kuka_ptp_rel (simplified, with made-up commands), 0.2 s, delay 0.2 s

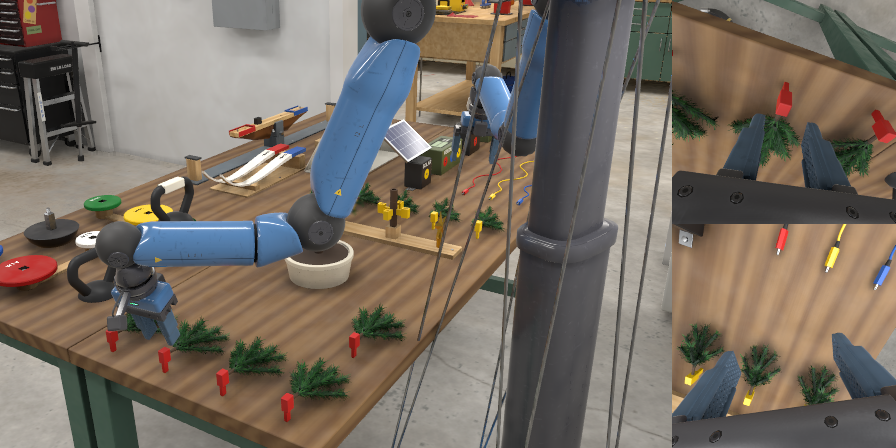R joints 36 21 87 5 -102 -172, 495 -496 161, 13 0 -99, -67 -74 -9, 94. L joints 61 16 79 18 -105 -121, 340 546 83, 17 -30 -94, 89 45 2, 39. Torso joints 778. Base. Camera -724 1010 763, 71 -59 -39, -64 -77 -1

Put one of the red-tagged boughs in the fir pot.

R: PTP_REL {A1 -0.05, A2 -0.02, A3 0.06, A4 -0.03, A5 -0.03, A6 0.04}
L: PTP_REL {A1 -0.09, A2 0.09, A3 -0.35, A4 -0.22, A5 0.38, A6 -0.69}
